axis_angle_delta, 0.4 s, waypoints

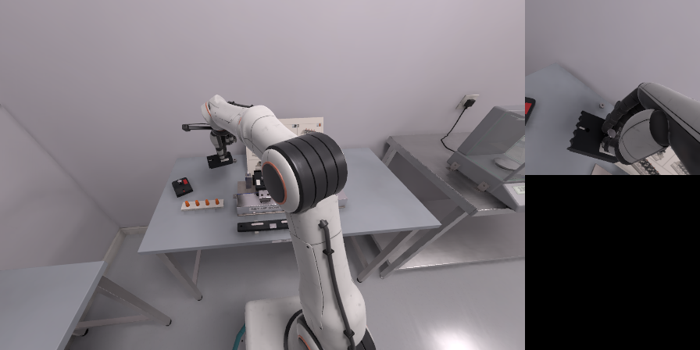R 730 264 1008, 1 2 -100, 100 5 1, 5, tips 21 53 176, 34 79 178, 8 79 177, -14 61 80, -31 59 72. Base. Head -6 42. Camera 25 149 1500, 74 -8 -67, -10 -99 0

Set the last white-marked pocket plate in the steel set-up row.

position: -2.4 -6.2 1.4; rotation: -0.01 -0.01 -1.00 24.9; gripper: 0.0; thumb: 0.1 1.2 -0.4; index: -0.2 -0.7 -0.3; middle: 0.0 -0.6 -0.3; ring: 0.0 0.0 0.0; little: 0.1 0.0 0.1
base: 0.0 0.0 0.0
